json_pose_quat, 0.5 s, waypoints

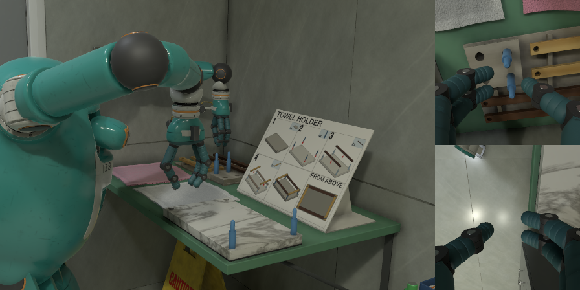R 336 -162 178, 1 0 -100, 87 50 1, 29, tips 0 -24 145, 12 23 146, -12 23 146. L 472 496 138, -1 0 -100, -29 96 0, 29, tips 0 24 145, 12 -23 146, -12 -23 146. Base. Camera 300 -1319 507, 9 97 -21, 100 -9 3
{"right": {"position": [0.336, -0.162, 0.178], "rotation": [0.002, 0.502, 0.865, 0.004], "gripper": 0.029, "thumb": [0.000, -0.024, 0.145], "index": [0.012, 0.023, 0.146], "middle": [-0.012, 0.023, 0.146]}, "left": {"position": [0.472, 0.496, 0.138], "rotation": [0.003, 0.145, -0.989, 0.000], "gripper": 0.029, "thumb": [0.000, 0.024, 0.145], "index": [0.012, -0.023, 0.146], "middle": [-0.012, -0.023, 0.146]}, "base": [0.000, 0.000, 0.000]}

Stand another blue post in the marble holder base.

{"right": {"position": [0.338, -0.162, 0.178], "rotation": [0.001, 0.502, 0.865, 0.003], "gripper": 0.030}, "left": {"position": [0.473, 0.496, 0.138], "gripper": 0.030, "index": [0.012, -0.023, 0.147], "middle": [-0.012, -0.023, 0.147]}, "base": [-0.026, 0.015, -0.029]}
